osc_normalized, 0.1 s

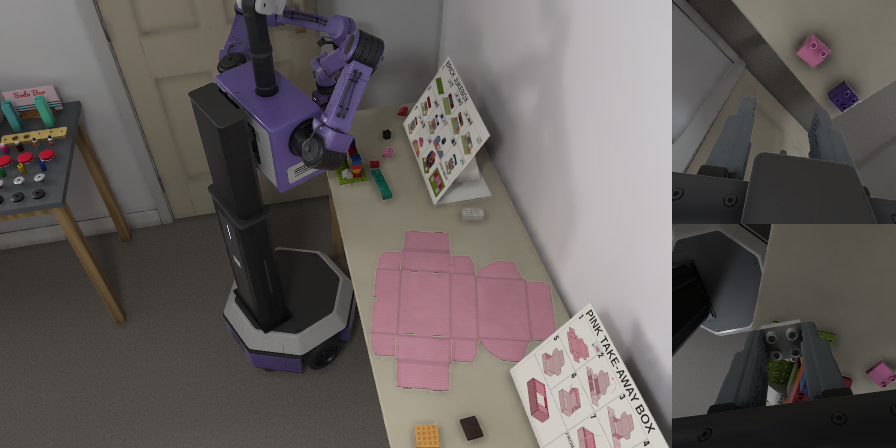R 298 68 127, 0 0 -100, 100 -1 0, 31. L 458 201 142, 0 0 -100, -97 -24 0, 47. Base. Camera -611 -1371 1479, 36 57 -74, 81 -58 -5

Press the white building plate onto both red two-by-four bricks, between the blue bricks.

[0.000, 0.000, 0.000, 0.000, 0.000, 0.000, 1.00, 0.000, 0.000, 0.000, 0.000, 0.000, 0.000, -0.01, 0.000, 0.000, -0.091]
